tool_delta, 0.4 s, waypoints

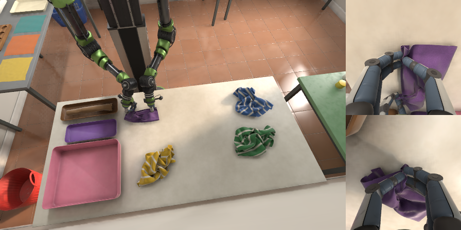R -312 1043 559, 1 100 2, 52 -2 85, 0, tips 0 -6 141, 12 9 143, -12 9 144. L -164 1042 570, -1 100 2, 14 2 -99, 0, tips 0 7 142, 12 -9 145, -12 -9 145. Base. Camera 1057, -1 90 44, 100 1 0

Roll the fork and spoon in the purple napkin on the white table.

R500500503498501500500t500505499i500497500m500496500 L500499501502500500500t500498500i500504499m500504499 B500500500
